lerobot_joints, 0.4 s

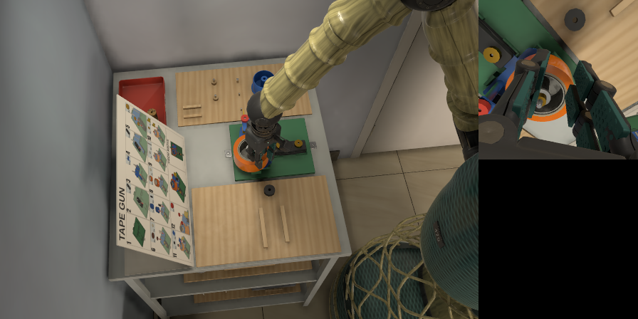R joints 151 2 -8 126 5 -25 43, 589 -292 131, 1 1 -100, 83 56 1, 30. Torso joints 662. Base. Camera 682 320 1286, -2 -46 -89, -100 7 -1
{"j1.pos": 151.1, "j2.pos": 2.4, "j3.pos": -7.8, "j4.pos": 125.7, "j5.pos": 4.7, "j6.pos": -25.1, "j7.pos": 43.5, "grip.pos": 27, "t1.pos": 661.7, "forward.pos": 0.0, "left.pos": 0.0, "turn_left.pos": 0.0}

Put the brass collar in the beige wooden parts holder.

{"j1.pos": 150.7, "j2.pos": 1.6, "j3.pos": -12.6, "j4.pos": 122.7, "j5.pos": 10.8, "j6.pos": -28.4, "j7.pos": 51.4, "grip.pos": 27, "t1.pos": 661.8, "forward.pos": 0.0, "left.pos": 0.0, "turn_left.pos": 0.0}
